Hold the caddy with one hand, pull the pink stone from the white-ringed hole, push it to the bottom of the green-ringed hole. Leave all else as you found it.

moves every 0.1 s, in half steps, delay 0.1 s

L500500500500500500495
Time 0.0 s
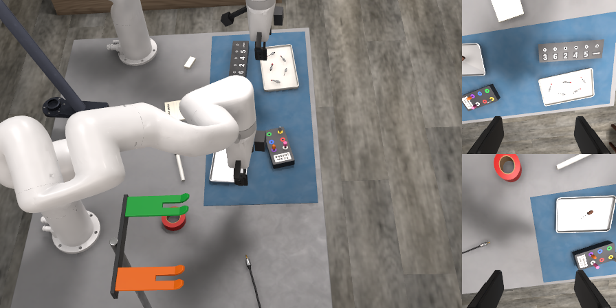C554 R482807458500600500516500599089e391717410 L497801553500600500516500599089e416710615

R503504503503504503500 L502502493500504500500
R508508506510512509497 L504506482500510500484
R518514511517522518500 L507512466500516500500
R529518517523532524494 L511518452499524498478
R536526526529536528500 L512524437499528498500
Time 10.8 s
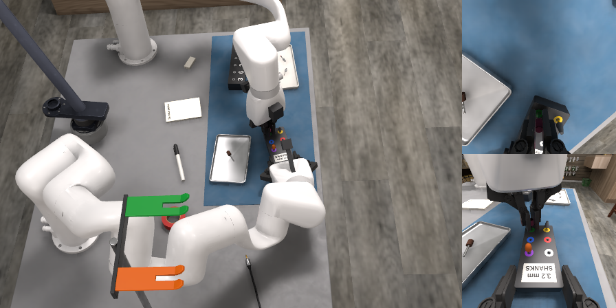C554 R506842486482545587598500520059e427770397 L498837509502600497584500555008e462747608

L497518503
L497518503
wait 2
L499504503
L500498500
L500496500
hold
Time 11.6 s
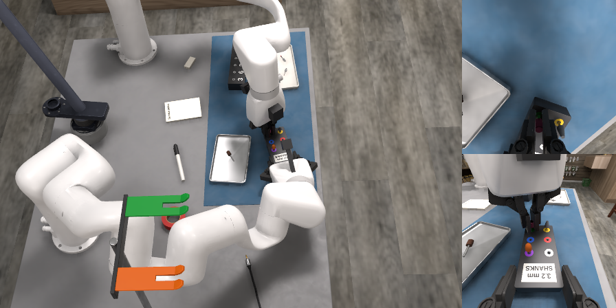C554 R506842486482545587598500520059e427770397 L498838509502600497584500555008e462747607

hold
R499504498498500501513 L500496500500500500512
hold
hold
hold
hold
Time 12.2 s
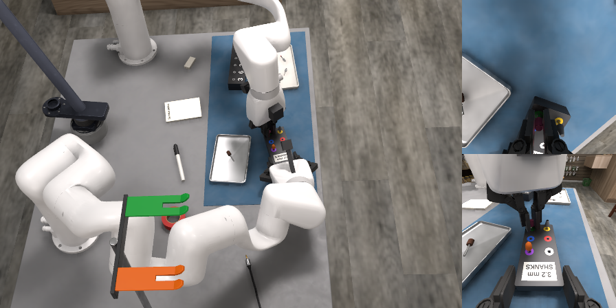C554 R506843486482545587598501520065e427770397 L498838509502600497584500555015e462747608

hold
R501496497 L500494500
R502486493 L500482500
R504470488500500500503 L501462504
R503456484 L499444509
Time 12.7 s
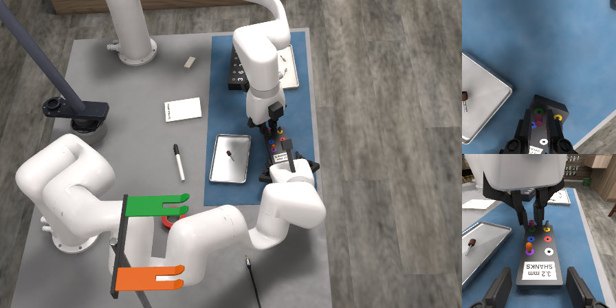C554 R507841485482546587598500520072e427769396 L497835509502600497584500555021e462746608

R503446484500500500504 L497434516
R503440484 L494430525
R502442489 L494440532
R501458491 L495458529
R501478496 L494480519
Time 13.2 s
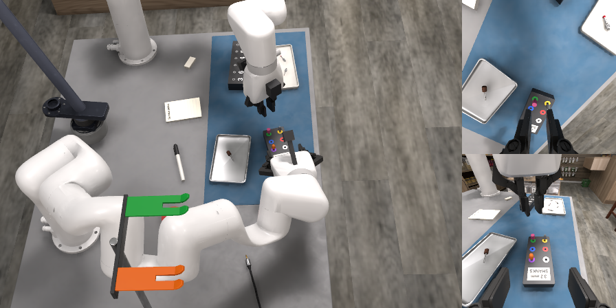C554 R507827481482546587598500520076e424762395 L496819515502600497584500555020e456738615

L501490508
R502496499 L499500503
hold
hold
hold
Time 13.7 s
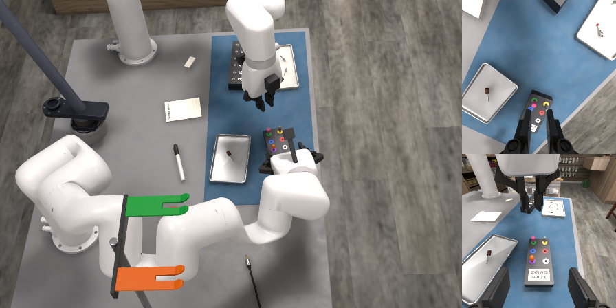C554 R507825481482546587598500520076e423761395 L496818517502600497583500555021e455738616

L500500500
hold
hold
hold
hold
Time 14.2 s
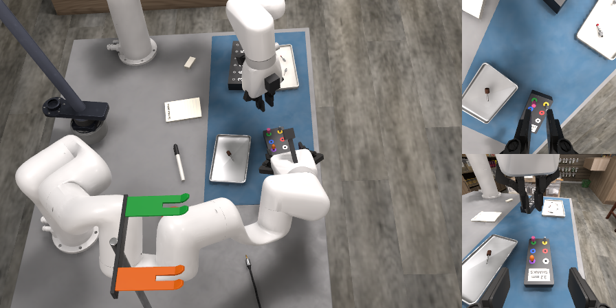C554 R507825481482546587598500520076e423761395 L496818517502600497584500555020e455738616

done
